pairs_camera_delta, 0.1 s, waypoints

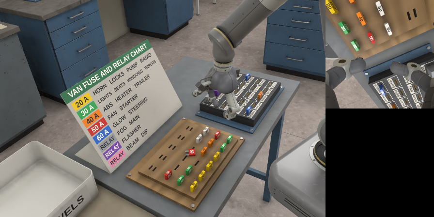R 205 5 1154, 6 79 61, -45 -53 72, 41, tips 0 -36 162, 30 121 160, 0 28 159, -30 123 159. Camera 799, -9 -81 -58

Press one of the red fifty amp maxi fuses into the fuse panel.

position x=-37 y=+23 z=-26 rotation rx=+0.2 ry=+4.9 rz=+3.2 grip=-1 thumb thumb_x=+0 thumb_y=+3 thumb_z=-4 index index_x=+0 index_y=+4 index_z=-4 middle middle_x=+0 middle_y=+2 middle_z=+0 ring ring_x=+0 ring_y=+2 ring_z=-1
